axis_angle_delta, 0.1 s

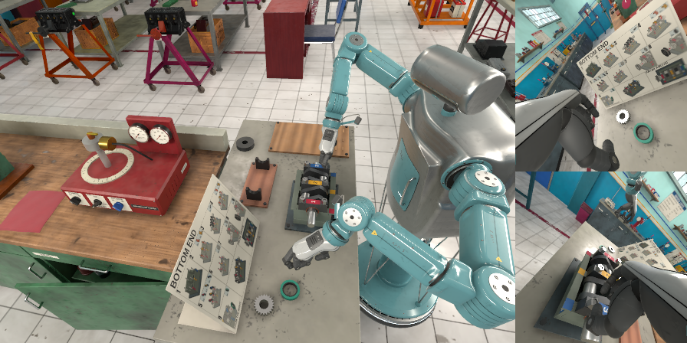R 402 -64 151, 0 0 -100, 42 91 0, 13, tips 17 26 106, 18 65 107, 6 43 74. L 508 384 202, 0 0 -100, -95 -31 0, 31, tips 16 -15 108, 16 -79 109, 6 -44 74. Base. Camera 561 781 938, 9 -71 -70, -100 -6 -7

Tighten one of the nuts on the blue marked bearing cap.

right gripper: 1.2; thumb: 0.0 0.1 0.1; index: -0.1 0.2 0.1
left position: 0.0 0.0 0.0; gripper: 3.1; thumb: 0.0 0.0 0.0; index: 0.0 0.0 0.0
base: 0.0 0.0 0.0
